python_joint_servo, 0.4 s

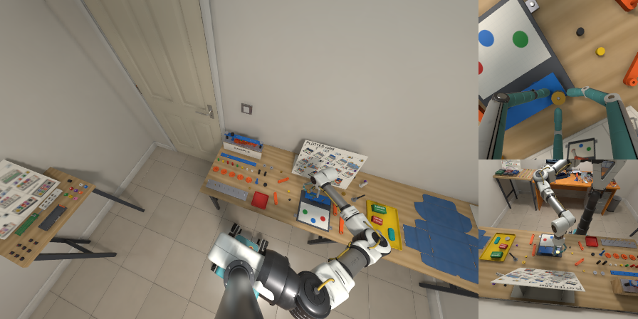R joints 67 42 -88 88 72 -76 12, 608 -246 867, 0 0 -100, 80 60 0, 37, tips 0 -25 200, 22 12 199, -22 12 200. Torso joints 487. Base. Camera 37 22 1995, 44 24 -87, 47 -88 -1
arm.servo_j([1.163, 0.728, -1.534, 1.540, 1.261, -1.328, 0.205])
arm.gripper.move(0.037)
arm.move_thumb(0.000, -0.025, 0.200)
arm.move_index(0.022, 0.012, 0.199)
arm.move_middle(-0.022, 0.012, 0.200)
torso.move(0.487)
base.move(0.000, 0.000, 0.000)

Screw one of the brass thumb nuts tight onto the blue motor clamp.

arm.servo_j([1.227, 0.729, -1.625, 1.540, 1.311, -1.282, -0.883])
arm.move_index(0.021, 0.012, 0.199)
arm.move_middle(-0.022, 0.012, 0.199)
torso.move(0.486)
